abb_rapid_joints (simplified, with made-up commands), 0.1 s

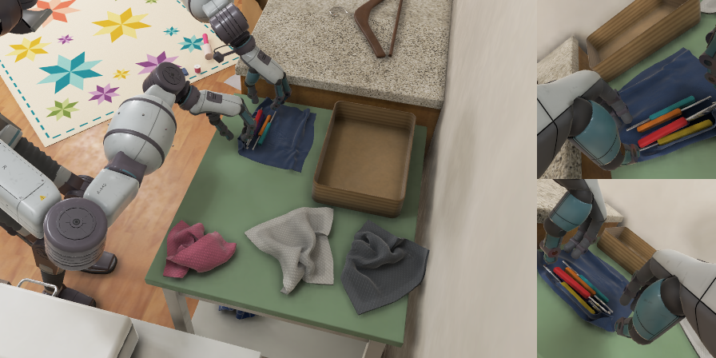R joints 98 24 -86 118 -160 85 -100, 675 123 74, 24 6 -97, 95 20 25, 22, tips 21 37 153, 30 79 154, 6 79 154. L joints 97 64 -76 115 51 -66 55, 716 287 59, -6 0 -100, -100 2 6, 38, tips 21 -28 153, 30 -86 155, 6 -88 154. Torso joints 400. Camera 1004 -855 1079, -16 63 -76, 97 23 -1
T_ROB_R: MoveAbsJ [97.9,24.2,-85.5,117.9,-160.5,85.3,-99.8], v10, fine, tool0;
T_ROB_R: g_MoveTo 22.4;
T_ROB_R: Set_thumb [21.3,36.5,153.3];
T_ROB_R: Set_index [29.7,79.1,154.3];
T_ROB_R: Set_middle [5.8,79.5,154.5];
T_ROB_L: MoveAbsJ [96.7,64.1,-76.4,115.2,50.6,-66.2,55.2], v10, fine, tool0;
T_ROB_L: g_MoveTo 38.1;
T_ROB_L: Set_thumb [21.2,-28.2,153.2];
T_ROB_L: Set_index [29.9,-85.7,154.5];
T_ROB_L: Set_middle [5.8,-87.7,154.2];
Set_torso [400.4];

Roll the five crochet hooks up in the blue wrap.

T_ROB_R: MoveAbsJ [102.5,21.2,-93.9,117.4,-164.3,86.3,-90.5], v400, fine, tool0;
T_ROB_R: g_MoveTo 22.2;
T_ROB_R: Set_thumb [21.6,37.2,153.3];
T_ROB_R: Set_middle [5.8,79.5,154.4];
T_ROB_L: MoveAbsJ [96.7,64.9,-76.4,113.7,52.8,-65.0,52.6], v80, fine, tool0;
T_ROB_L: g_MoveTo 30.5;
T_ROB_L: Set_thumb [21.2,-33.2,153.2];
T_ROB_L: Set_index [29.9,-80.7,154.5];
T_ROB_L: Set_middle [5.8,-83.7,154.2];
